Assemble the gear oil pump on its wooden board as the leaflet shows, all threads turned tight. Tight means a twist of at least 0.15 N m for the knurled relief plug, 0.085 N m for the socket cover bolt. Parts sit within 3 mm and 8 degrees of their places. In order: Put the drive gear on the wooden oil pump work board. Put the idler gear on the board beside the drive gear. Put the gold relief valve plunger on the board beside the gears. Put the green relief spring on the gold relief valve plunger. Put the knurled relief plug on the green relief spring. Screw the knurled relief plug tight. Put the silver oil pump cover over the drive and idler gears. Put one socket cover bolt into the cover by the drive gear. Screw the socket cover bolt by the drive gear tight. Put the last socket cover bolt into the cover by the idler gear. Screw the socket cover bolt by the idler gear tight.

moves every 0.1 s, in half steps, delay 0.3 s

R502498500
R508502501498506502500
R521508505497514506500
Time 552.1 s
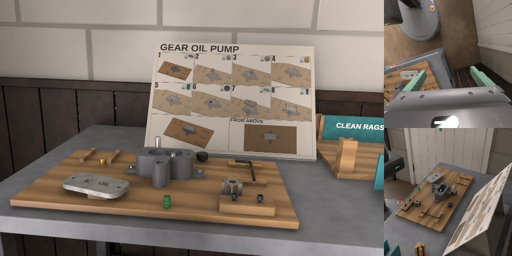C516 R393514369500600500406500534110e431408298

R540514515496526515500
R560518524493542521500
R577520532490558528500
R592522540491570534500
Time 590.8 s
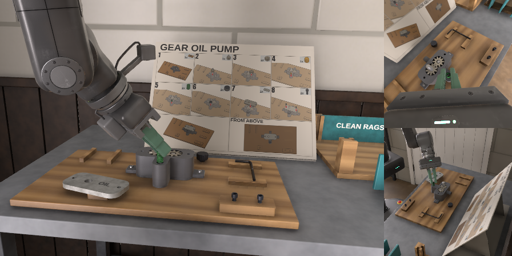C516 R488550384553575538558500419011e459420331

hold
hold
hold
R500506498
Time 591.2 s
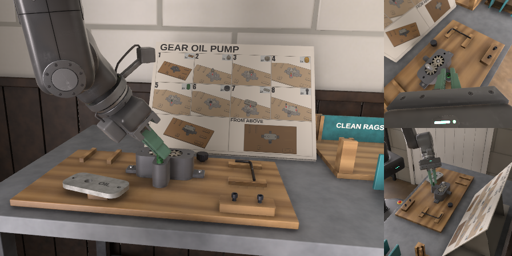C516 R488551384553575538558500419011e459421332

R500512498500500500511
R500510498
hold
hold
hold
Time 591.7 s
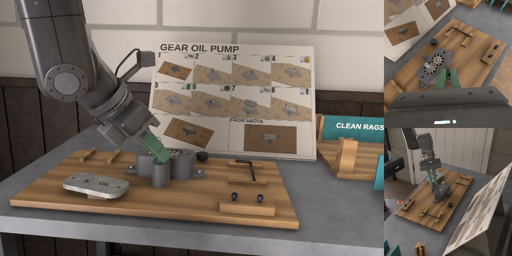C516 R488553384553575538558500419011e460422334

hold
hold
hold
R495484495
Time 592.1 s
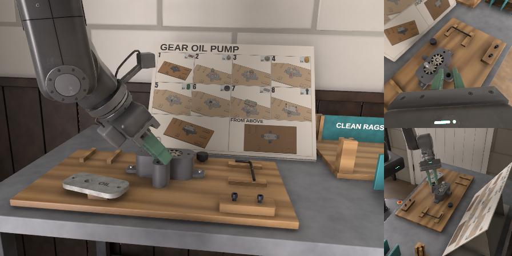C516 R488553383553575538558500419022e460422334

R489466493
R495446509496502503500
R511438533493506509519
R535466562492508513500
R558504585492508513500
R567532590491508511500
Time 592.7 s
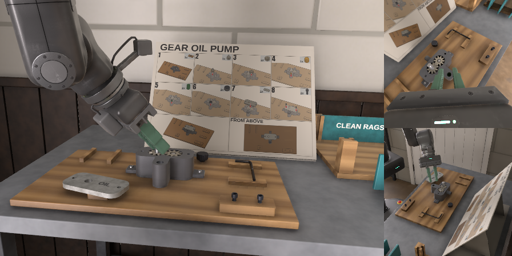C516 R487544385552577536557500418022e455416324

R564542582493508511500
R553546563495506509500
R541544545497504505500
R524536525498504502500
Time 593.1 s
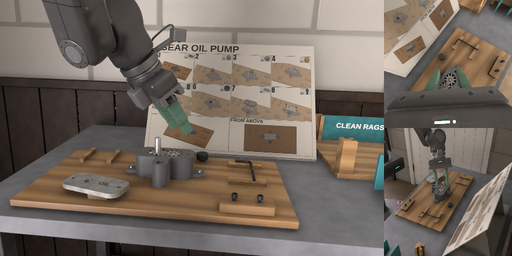C516 R499546403546584528552500415041e460424337

R512526511
R504512501500500500500
hold
hold
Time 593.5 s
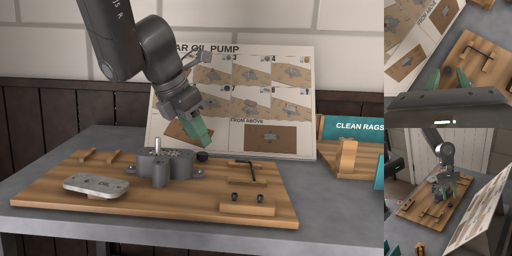C516 R506555412543587525549500413041e464432346

R504510501
R507520505
R507524505
R506522501
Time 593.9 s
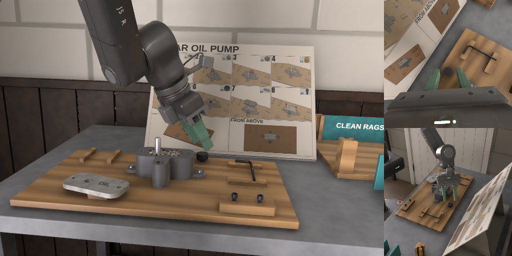C516 R507557413543587525550500413041e464433347

R504516497
R502510498
hold
hold
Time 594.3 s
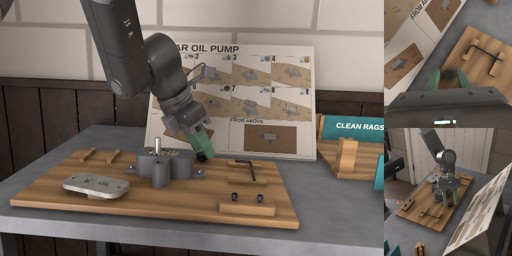C516 R508562414544587525550500413041e466436350

hold
R500498498500500500460
hold
hold
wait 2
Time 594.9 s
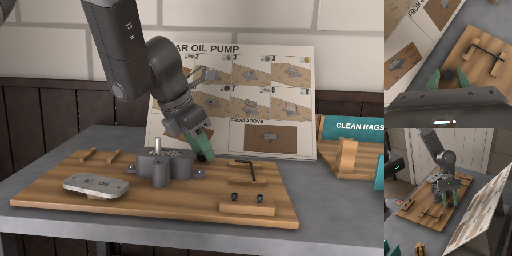C516 R508562413543587525550500413041e466437350

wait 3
R498484498
R495464493
R482442472
R467428448
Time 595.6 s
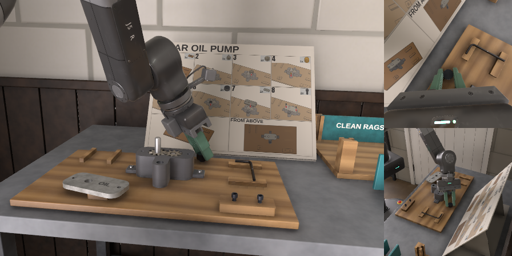C516 R508561414543587525550500413024e466436349

R449430424
R439444409
R439468408
R444492417
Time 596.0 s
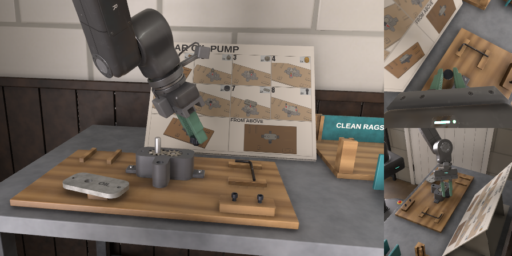C516 R501548403544586525550500413024e460424336

R457516437
R472532457
R487534478
R497524490
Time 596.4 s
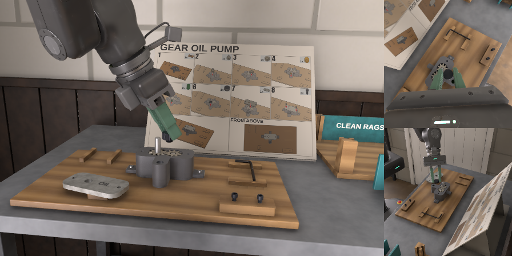C516 R489545386544586525550500413024e455417325

R499512496
hold
hold
hold
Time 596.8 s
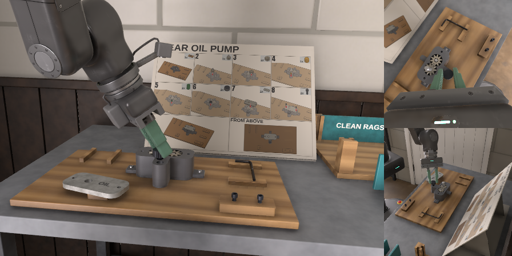C516 R488550383544587525550500413024e455419328

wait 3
R502502498
R502506498
R502506498
R500504500
R500504498
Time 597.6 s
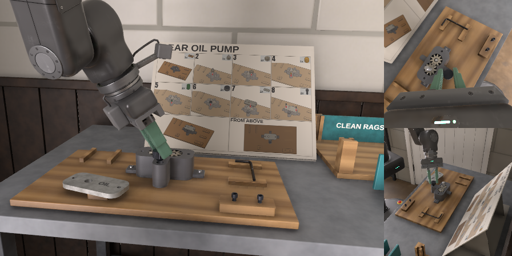C516 R488551383543587525550500413024e456419329

R500504498
hold
hold
R502500498
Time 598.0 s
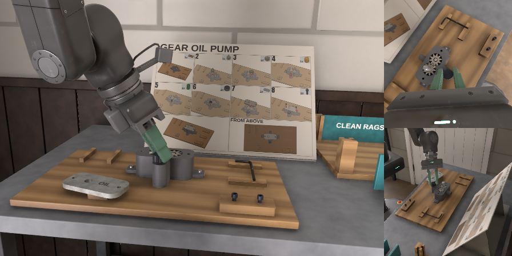C516 R488552383543587525550500413025e456420330

R502500498500500500510
R502500498500500500509
hold
hold
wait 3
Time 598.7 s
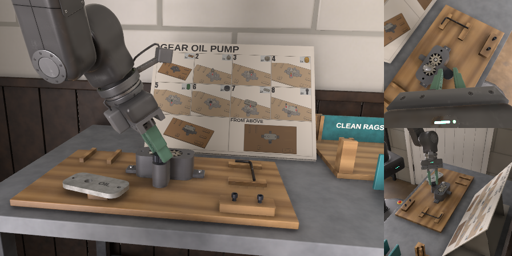C516 R488552383543587525550500413033e456420330

hold
R500498498493500511500
R499500496487500522500
R497502496485500526500
R495502497485500526500
R494502497484500528500
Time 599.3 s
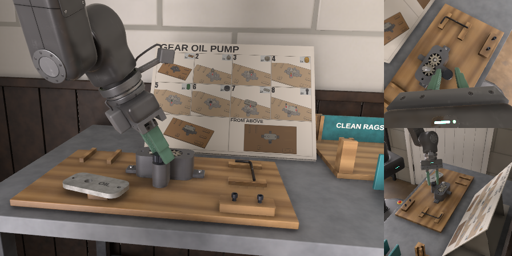C516 R488552383538590522550500413033e456419329

R493502495484500528500
R493502495482500529500
R495502495482500531467
R495502497487500524500
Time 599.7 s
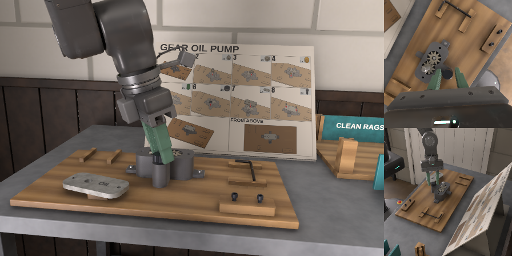C516 R487553383519598511550500413033e457419329

R497500496493500511500
hold
hold
hold
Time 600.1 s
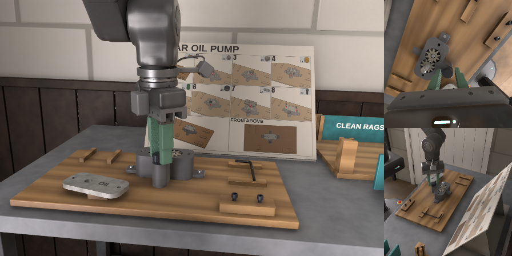C516 R486553382500600500550500413032e461421332

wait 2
R500500498
R500500498500508500500
R500502498500544500500
R500502498500584500500
R500502498500602500500
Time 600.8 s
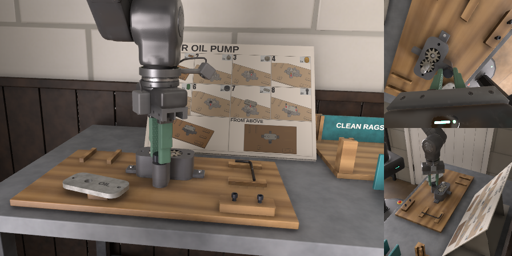C516 R486553382500600500548500412025e461421332

R500502498500606500500
R498502498500606500500
R498500498500606500500
R500500498500606500500
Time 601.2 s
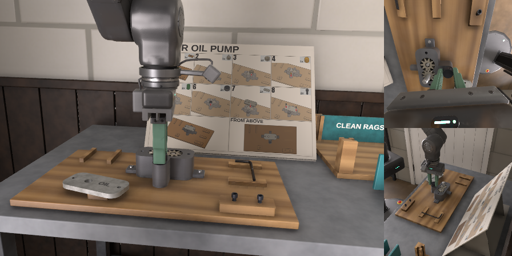C516 R486553382500600500480500402025e462421332

R500500498500606500500
R500500498500604500500
R500500498500604500500
R500500498500604500500
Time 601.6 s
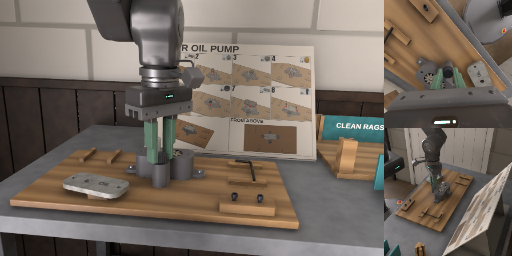C516 R486553382500600500415500447025e461421332

R500500498500604500500
R500500498500606500500
R500500498500606500500
R500500498500604500500
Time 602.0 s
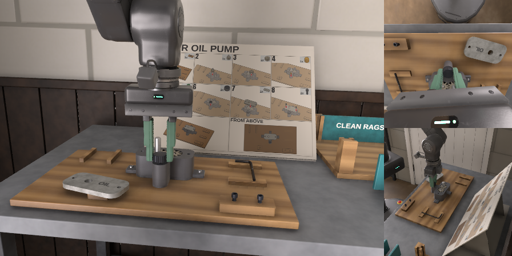C516 R486553382500600500403500522025e461421332

R500500498500604500500
R500500498500606500500
R500500498500606500500
R502500498500604500500
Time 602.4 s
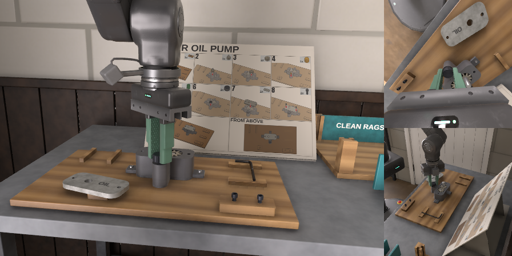C516 R486553382500600500448500585025e461421332

R502500498500604500500
R502500498500604500500
R502500498500606500500
R502500498500606500500
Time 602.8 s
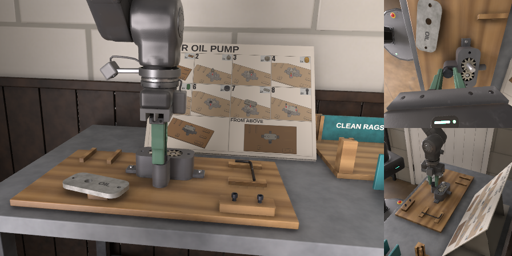C516 R486553382500600500525500597025e462421332

R500500498500604500500
R500500498500604500500
R499500496500598500510
R499500496500562500509
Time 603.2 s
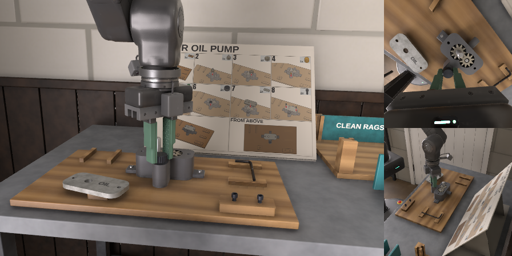C516 R486554383500600500587500550025e461421332

hold
hold
hold
R500498500
